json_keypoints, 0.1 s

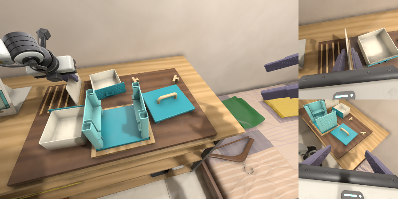R 419 -328 265, 40 58 -71, 82 -57 0, 128. L 602 331 127, 58 14 -81, 23 -97 0, 22. Base. Camera 149 -1 485, 67 -1 -74, -1 -100 0
{"right": {"points": [370.1, -397.1, 350.1, 358.0, -285.4, 265.0, 479.4, -370.0, 265.3]}, "left": {"points": [532.5, 314.9, 223.6, 606.3, 311.3, 126.8, 596.8, 351.7, 126.9]}, "base": [0.0, 0.0, 0.000]}

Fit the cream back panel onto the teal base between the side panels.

{"right": {"points": [369.9, -397.1, 350.3, 357.7, -285.3, 265.2, 479.2, -369.9, 265.5]}, "left": {"points": [532.4, 315.1, 223.9, 604.1, 319.8, 127.1, 598.6, 343.3, 127.1]}, "base": [-0.1, 0.0, 0.000]}
